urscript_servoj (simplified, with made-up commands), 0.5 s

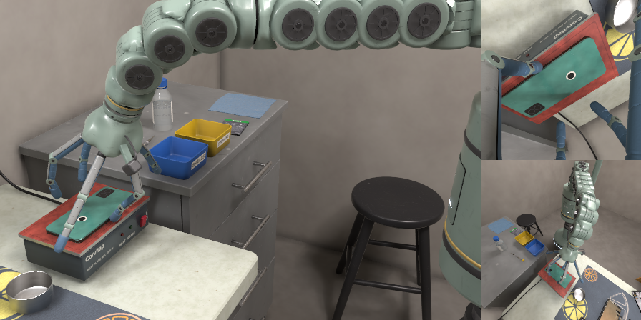R joints -29 31 -3 -1 -15 24 37, 714 353 102, 43 0 -90, 90 1 43, 93, tips 0 -53 192, 134 -43 170, 31 43 191, -31 43 191, -137 -45 166. Torso joints 122. Camera 148 977 580, 37 -82 -45, -91 -42 1
servoj([-0.5116, 0.5415, -0.0516, -0.0203, -0.2680, 0.4138, 0.6469])
rq_move(125)
set_thumb([0.000, -0.053, 0.192])
set_index([0.134, -0.043, 0.170])
set_middle([0.031, 0.043, 0.191])
set_ring([-0.031, 0.043, 0.191])
set_little([-0.137, -0.045, 0.166])
set_torso([0.122])

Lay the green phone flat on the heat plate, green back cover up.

servoj([-0.5137, 0.5555, -0.0490, -0.0403, -0.2821, 0.4176, 0.6397])
rq_move(124)
set_thumb([0.000, -0.052, 0.192])
set_index([0.139, -0.045, 0.165])
set_middle([0.032, 0.043, 0.192])
set_ring([-0.031, 0.042, 0.191])
set_little([-0.138, -0.045, 0.166])
